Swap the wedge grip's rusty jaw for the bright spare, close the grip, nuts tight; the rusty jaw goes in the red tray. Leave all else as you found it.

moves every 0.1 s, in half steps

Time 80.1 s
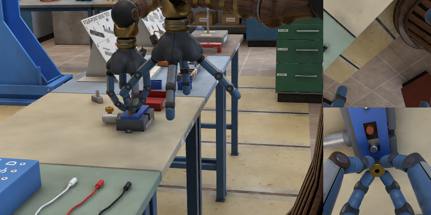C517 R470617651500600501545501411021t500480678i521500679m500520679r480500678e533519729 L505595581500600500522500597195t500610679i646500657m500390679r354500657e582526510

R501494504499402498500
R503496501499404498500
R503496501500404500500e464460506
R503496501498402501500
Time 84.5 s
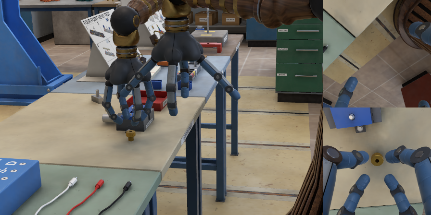C517 R471620628500600500540500408047t500467679i534500679m500533679r467500678e527519710 L505595581500600500522500597135t500582680i645500658m500428679r355500659e582526510

R513426569500536500500e518502578 Lt500503499m500486500
R518442597499542498500e539512588
R524464614501542497500e555520587 L502498506
R522480621501542497500e564522582 L497498516
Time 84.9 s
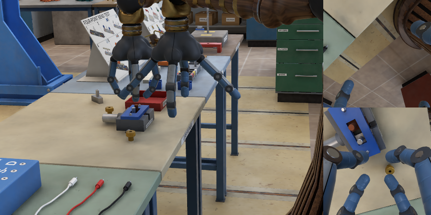C517 R475606650499600499508499400047t500467679i534500679m500534679r467500678e536521730 L505595582500600500522500597151t500585679i645500659m500414679r354500658e582526510

R525490623501544497500e570522575 L490498533
R523496623501544497500e572520568 L480498558i502500498
R525500623501544497500e576518561 L470500580
R524500625501544497500 L465500595
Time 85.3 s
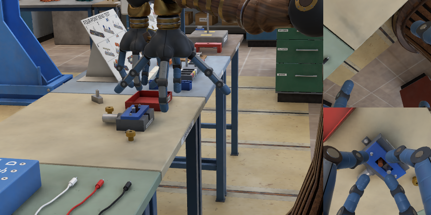C517 R479605676499600499475499403047t500467679i534500679m500534679r467500678e554526746 L500595595501600500522500597151t500585679i644500659m500414679r354500658e574533520

R524500625501544497500 L462498604e444550595
R526502624502542499500 L460498607499502503500e447548605
R524502621502542499500 L462498606e457544614
R525500616501542497500 L463498601e469540619
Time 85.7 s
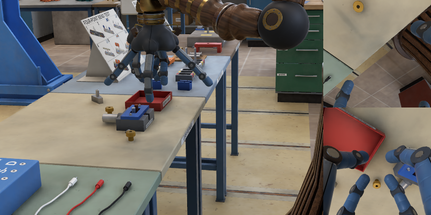C517 R484606703499600499445499416047t500467679i534500679m500534679r467500678e572529756 L490595619501600500523500597151t500585679i644500659m500414679r354500658e563543543

R523500611501540497500 L465498595e481532623
R517500581501528497500 L475500570e493522596
R510498543502516499500 L488500538
R505498521502508499500 L491500518
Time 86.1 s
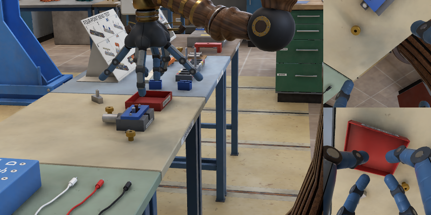C517 R487606718500600499431499428047t500467679i534500679m500534679r466500678e582530760 L486595632501600499523500597151t500585679i644500659m500414679r354500658e561548563

R506498517502508499500 L492500513
R505498520502508499500 L493502517
R505498520502508499500 L490500520e517508556
R505500521500508500500 L489498523501502504500e539510588
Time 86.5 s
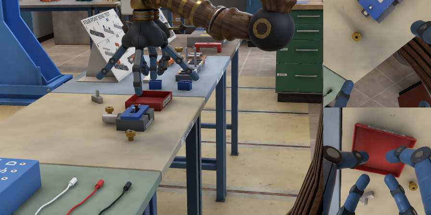C517 R487606723500600500426500433047t500467679i534500679m500534679r466500678e584530761 L483595636500600500523500597151t500585679i644500659m500414679r354500658e562550572

R507500521500506500500 L498502520501500502500e557508610
R507498521500506500500 L503506516e560502621
R507498521500508500500 L497502516e556492633
R507498525500510500500 L493504530e541480638
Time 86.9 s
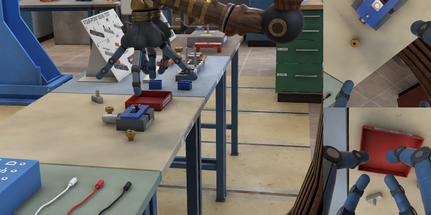C517 R489606728500600499422500437047t500467679i534500679m500534679r466500678e587530762 L482596641500600501523499597151t500585679i644500659m500414679r354500658e575550598

R508498535502514499500 L480508547e512474621
R509498544502516499500 L475512562
R507498540500514500500 L470522567499502503500
R507498532500512500500 L470538572
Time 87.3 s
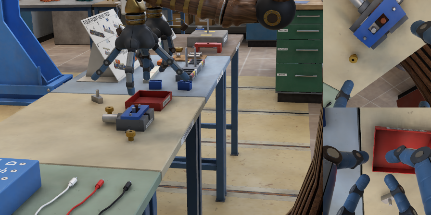C517 R490606736500600499417500445047t500467679i534500679m500534679r466500678e590530763 L477600653501600500524500597151t500585679i644500659m500414679r354500658e575545620

R506498519500508500500 L475548562
R504498507 L485552541
L492546520
L498532505
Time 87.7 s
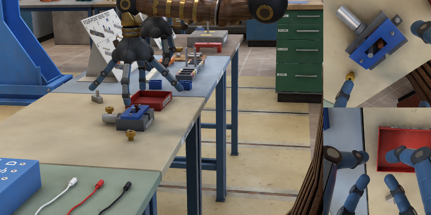C517 R490606739500600499415500448047t500467679i534500679m500534679r466500678e592530763 L473611663501600499524500597151t500585679i644500659m500414679r354500658e571541627

L500518500
hold
hold
L501498497
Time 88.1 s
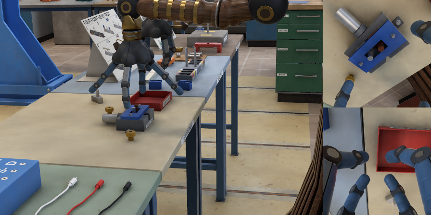C517 R490606739500600499415500448047t500467679i534500679m500534679r466500678e592530763 L473613663500600500524500597151t500585679i644500659m500414679r354500658e571541627

hold
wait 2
R501498496 L502498493
R500498494
hold
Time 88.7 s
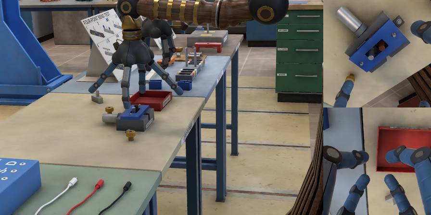C517 R490606739500600499415500448047t500467679i534500679m500534679r466500678e591530763 L473613663500600500524500597151t500585679i644500659m500414679r354500658e571542626

hold
hold
L501512497t500495500i502500498m500504500
L501528496
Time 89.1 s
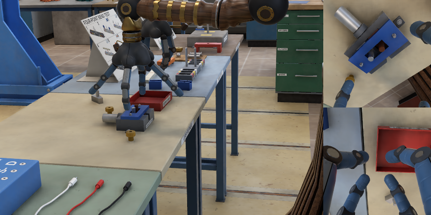C517 R490606738500600499415500448047t500467679i534500679m500534679r466500678e591530763 L473614663500600500524500597150t500584679i644500660m500415679r354500658e571542626

L501540496
L501544496m500504500
L501536497t500499500m500504500
L501522497t500499500m500504500
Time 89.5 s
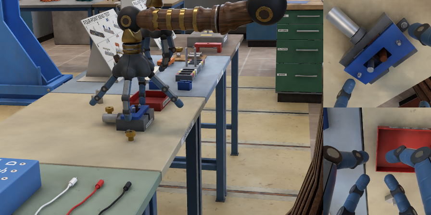C517 R490606738500600499415500448047t500467679i534500679m500534679r466500678e591530763 L473624663500600500524500597140t500580679i643500660m500420679r354500658e570542625

L501510497t500497500m500504500
Lt500497500m500504500
Lt500497500m500504500
L502498499500500500500t500498500m500504500
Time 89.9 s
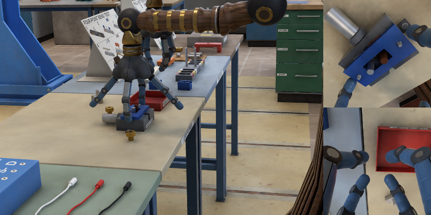C517 R490606738500600499415500448047t500467679i534500679m500534679r466500678e591530763 L473625662500600500524500597132t500577679i643500660m500425679r354500658e570542625

Lt500498500m500504500
Lt500497500m500505500
Lt500495500m500505500
Lm500500499
Lt500499500m500501500
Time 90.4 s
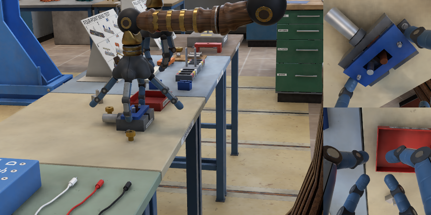C517 R490606738500600499415500448047t500467679i534500679m500534679r466500678e591530763 L473625663500600500524500597126t500573679i643500660m500428679r354500658e570542625

Lt500492499i501500499m500513498r503500503
Lt500484498i497500502m500526496r508500506
Lt500478496i493500505m500533493
Lt500478497i493500506m500532494r508500506
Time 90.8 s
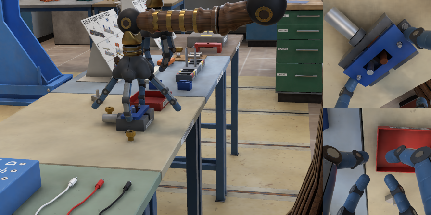C517 R490606738500600499415500448047t500467679i534500679m500534679r466500678e591530763 L473625663500600500524500597122t500572679i634500667m500430678r362500664e570542625

Rt500503500i496500500m500497500r502500501 L501494497t500476496i496500503m500534493r508500506
Rt500505500i494500500m500495500r504500501 L501480497i498500501r508500505
Rt500505500i494500500m500495500r505500500 L503464497i497500502r508500505
Rt500501499i498500499m500498499r503500499 L503450497i496500503r508500505e505494513
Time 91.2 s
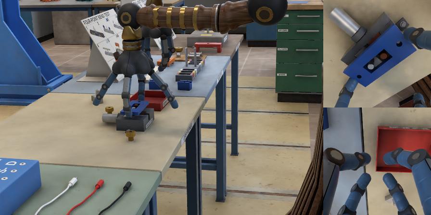C517 R490606738500600499415500448038t500471679i528500679m500529679r470500679e591530763 L473620662500600500524500597121t500572679i630500670m500430678r372500670e570542625

R501498496t500505498i493500497m500493497r507500497 L502442493i495500503r508500505
R498498482t500502500i499500500m500498500r503500500 L499430471i498500501r509500505
R493498462t500502500i496500499m500496499r504500499 L496426444
R487496432t500505497i491500496m500491496r509500496 L492440414i498500501r505500502
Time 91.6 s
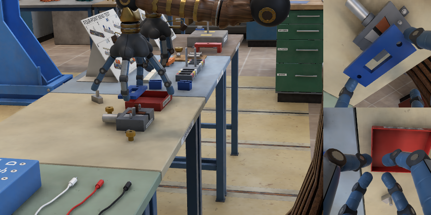C517 R489606733500600499415500448031t500474678i525500678m500525677r475500678e590531762 L472605655499600500524500597121t500572679i627500672m500431678r381500676e572543624

R481498407t500499501i501500501m500501501r499500501 L491460393i496500502r504500502
R478498391e449512462 L491478381
R475498384t500497502e445510457 L490488379i496500502
R475498384501502502500e443512452 L491494381i496500502r501500500
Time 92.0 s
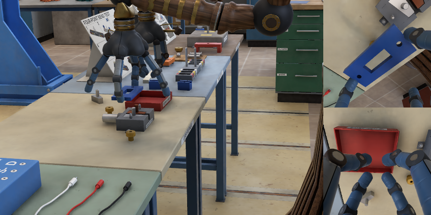C517 R483606709501600500415500448033t500473679i526500679m500526679r474500679e580534753 L469601629500600500524500597121t500572679i622500674m500430678r384500677e571547610

R476500386e443510450 L491498381
R476500386 L491500381e490510453
R476498386 L491498381i497500501e490506459
R476500388 L493498386
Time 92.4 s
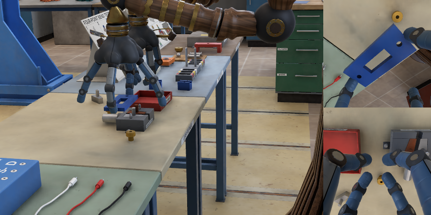C517 R478606685501600500414501449033t500473679i526500679m500527679r474500679e567535742 L466600604500600500524500597121t500572679i618500676m500430678r385500677e569550598

R479504395 L493498393
R484514415 L496500408i498500501
R488524439 L499498429
R495526466 L500498451
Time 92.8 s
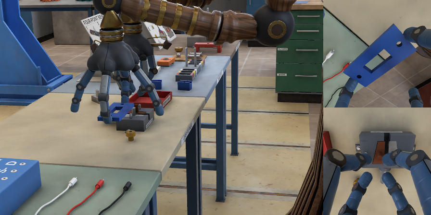C517 R474610667501600500414501448033t500473679i526500679m500527679r474500679e557535732 L465601585500600501524499597121t500572679i616500677m500430678r385500677e567550592

R498522488 L500498470
R502512499 L502498489
hold
hold
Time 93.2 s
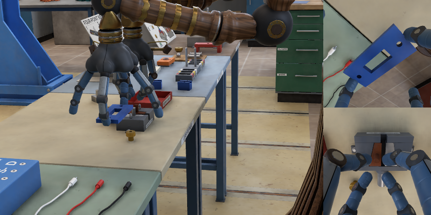C517 R474612667500600500414500448033t500473679i526500679m500527679r474500679e556535730 L464601582500600500524500597121t500572679i616500677m500430678r385500677e566550592

hold
hold
hold
R501498504 L507498502
R502500506 L508498504
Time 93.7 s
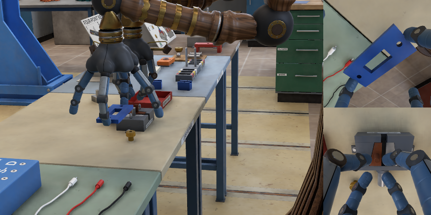C517 R474612667500600500414500448033t500473679i526500679m500527679r474500679e557535730 L464601583500600500524500597121t500572679i616500677m500430678r385500677e567550592

hold
hold
hold
R502510499t500505500i495500500m500495500r505500500
R502524499e491496499
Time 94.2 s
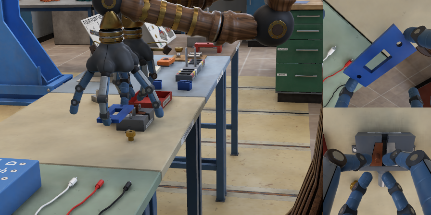C517 R474613667500600500414500448033t500474679i526500679m500527679r474500679e557535730 L465601583500600500524500597121t500572679i616500677m500430678r385500677e567550591

R503536501t500505500i494500500m500495500r506500500
R503538501t500505500i494500500m500495500r506500500
R504532499t500505500i494500500m500495500r506500500
R502520499t500505500i494500500m500494500r506500500
